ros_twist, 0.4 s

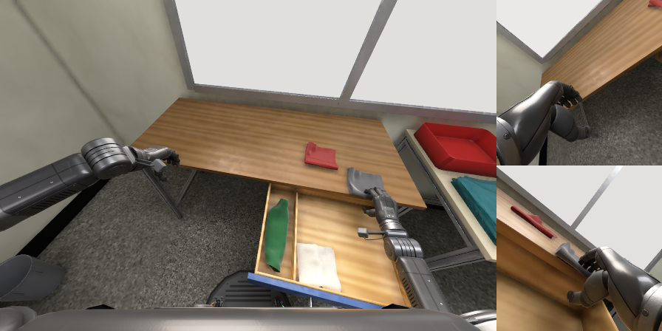R 411 -492 831, 65 -15 -74, 72 -16 67, 55, tips 15 12 124, 21 82 125, 4 83 126, -13 82 122, -28 84 110. L 439 272 993, 8 -2 -100, -97 21 -8, 56, tips 15 -11 125, 21 -82 125, 4 -83 126, -13 -83 121, -27 -85 109. Base. Head 0 49. Camera 71 0 1446, 66 0 -75, 0 -100 0

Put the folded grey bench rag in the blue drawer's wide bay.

right_twist: {linear: {x: -0.006, y: 0.003, z: -0.015}, angular: {x: -0.11, y: -0.47, z: 0.00}}
right_gripper: {position: 0.053}
right_thumb: {thumb_x: 0.000, thumb_y: 0.000, thumb_z: 0.000}
right_index: {index_x: 0.000, index_y: -0.003, index_z: 0.000}
right_middle: {middle_x: 0.001, middle_y: -0.003, middle_z: -0.001}
right_ring: {ring_x: 0.000, ring_y: 0.000, ring_z: 0.000}
right_little: {little_x: 0.000, little_y: 0.000, little_z: 0.000}
left_twist: {linear: {x: 0.000, y: 0.000, z: 0.000}, angular: {x: 0.00, y: 0.00, z: 0.00}}
left_gripper: {position: 0.056}
left_thumb: {thumb_x: 0.000, thumb_y: 0.000, thumb_z: 0.000}
left_index: {index_x: 0.000, index_y: 0.000, index_z: 0.000}
left_middle: {middle_x: 0.000, middle_y: 0.000, middle_z: 0.000}
left_ring: {ring_x: 0.000, ring_y: 0.000, ring_z: 0.000}
left_little: {little_x: 0.000, little_y: 0.000, little_z: 0.000}
cmd_vel: {linear: {x: 0.000, y: 0.000}, angular: {z: 0.000}}
head: {pan: 0.00, tilt: 0.00}
